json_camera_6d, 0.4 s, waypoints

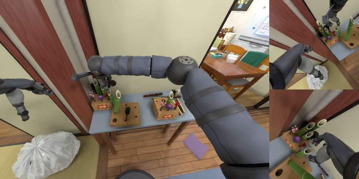R -175 -15 562, 16 70 69, -43 -58 69, 44, tips 15 17 124, 24 76 125, 6 76 125, -10 40 66, -21 39 59. L -362 52 337, -1 74 67, 5 67 -74, 96, tips 15 12 123, 21 -106 124, 4 -106 125, -13 -107 122, -28 -104 102. Camera 601, 1 -74 -67
{"right": {"position": [-0.175, -0.015, 0.562], "rotation": [-0.891, 0.405, -0.206, -0.426, -0.584, 0.691], "gripper": 0.044, "thumb": [0.015, 0.017, 0.124], "index": [0.024, 0.076, 0.125], "middle": [0.006, 0.076, 0.125], "ring": [-0.010, 0.040, 0.066], "little": [-0.021, 0.039, 0.059]}, "left": {"position": [-0.362, 0.052, 0.337], "rotation": [0.999, -0.023, 0.045, 0.049, 0.669, -0.742], "gripper": 0.096, "thumb": [0.015, 0.012, 0.123], "index": [0.021, -0.106, 0.124], "middle": [0.004, -0.106, 0.125], "ring": [-0.013, -0.107, 0.122], "little": [-0.028, -0.104, 0.102]}}

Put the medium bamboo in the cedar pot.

{"right": {"position": [-0.169, 0.014, 0.591], "rotation": [-0.890, 0.405, -0.207, -0.426, -0.585, 0.690], "gripper": 0.034, "thumb": [0.015, 0.022, 0.124], "index": [0.024, 0.070, 0.125], "middle": [0.006, 0.071, 0.125], "ring": [-0.010, 0.040, 0.066], "little": [-0.021, 0.039, 0.059]}, "left": {"position": [-0.363, 0.053, 0.338], "rotation": [0.999, -0.024, 0.045, 0.049, 0.668, -0.743], "gripper": 0.096, "thumb": [0.015, 0.012, 0.123], "index": [0.021, -0.106, 0.124], "middle": [0.004, -0.106, 0.125], "ring": [-0.013, -0.107, 0.122], "little": [-0.028, -0.104, 0.102]}}
